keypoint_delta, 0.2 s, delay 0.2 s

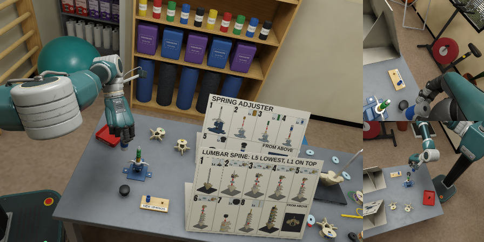R -87 617 566, 0 100 1, 48 1 -88, 17, tips 16 29 124, 24 61 125, 7 62 126, -10 42 57, -22 41 52. Base. Camera 846, 11 67 73, 99 -16 0

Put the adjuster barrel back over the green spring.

R548493522508500485494499511t500516496i499493498m500491497r499501499l500501500 B500500500
